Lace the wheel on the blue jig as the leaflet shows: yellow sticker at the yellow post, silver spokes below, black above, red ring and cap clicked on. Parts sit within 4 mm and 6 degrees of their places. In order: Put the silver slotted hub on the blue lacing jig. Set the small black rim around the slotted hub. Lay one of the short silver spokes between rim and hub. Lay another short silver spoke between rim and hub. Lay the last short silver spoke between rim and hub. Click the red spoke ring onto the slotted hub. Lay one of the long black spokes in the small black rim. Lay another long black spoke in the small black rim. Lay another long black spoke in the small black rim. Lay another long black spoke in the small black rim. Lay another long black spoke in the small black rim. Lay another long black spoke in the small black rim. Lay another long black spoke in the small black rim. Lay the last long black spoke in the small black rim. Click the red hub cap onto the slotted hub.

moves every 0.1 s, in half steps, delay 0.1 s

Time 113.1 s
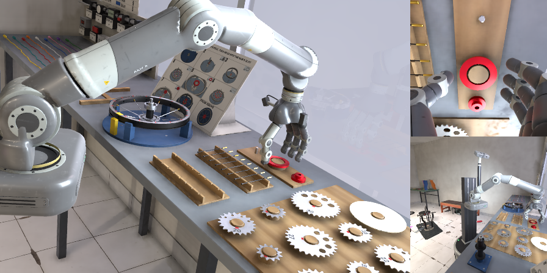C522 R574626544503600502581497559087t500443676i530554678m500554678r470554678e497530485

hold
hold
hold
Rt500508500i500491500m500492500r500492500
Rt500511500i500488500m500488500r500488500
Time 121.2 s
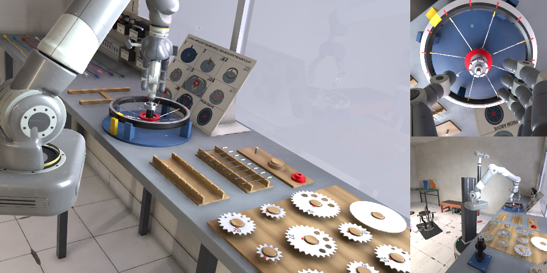C522 R471602589500600501494499600078t500448676i530549678m500550678r470549678e460503495

Rt500494502i500512501m500506501r500511501
Rt500481504i500531500m500519503r500532500
Rt500466502i500551494m500532501r500551494
Rt500466499i500554484m500531499r500554484
Rt500479498i500538484m500522497r500538484
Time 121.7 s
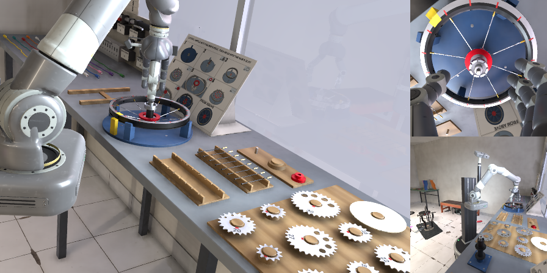C522 R471602589500600500494499600114t500431680i530580679m500569681r470580679e460503495

Rt500490498i500523485r500522486
Rt500494498i500513490r500513490
Rt500497498i500506495
R502500496t500502499i500505495m500496500
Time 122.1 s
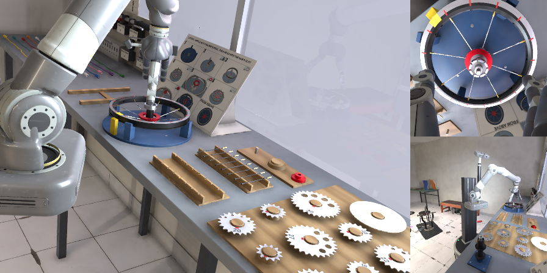C522 R471602589500600501494499600152t500409677i530619662m500590678r470618662e460503495

R514500487500498500500t500511499m500488500
R530500471500494500500t500510499
R547500457502492501500t500510499m500490499r500503497
R559500447502490501500t500508499m500490499
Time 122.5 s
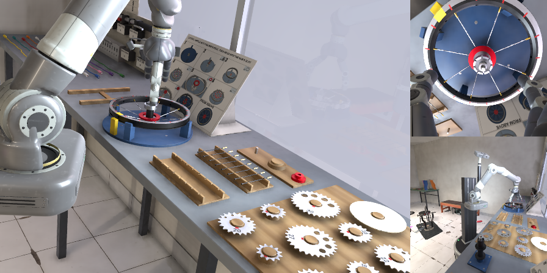C522 R474602586500600500492500600139t500417677i530624657m500579679r470622660e461502492

R564500440502488501500t500507500m500489500
R564500440503488499500t500507500m500489500
R564500442503490499500t500507500m500488500
R562500441502490501500t500507500m500489500
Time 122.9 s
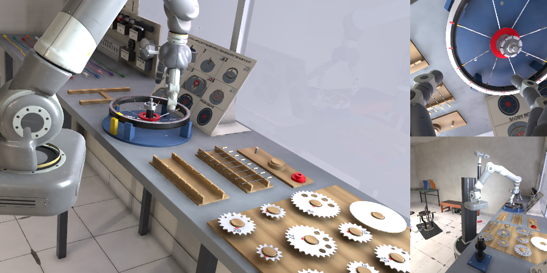C522 R488602573500600503484497599118t500426676i530624657m500567678r470621660e461499483

R564500442500488500500t500508500m500488500e514498462
R564500440500488500500t500508500m500488500
R564502440502490501500t500509500m500488500
R564502442502490501500t500509500m500488500
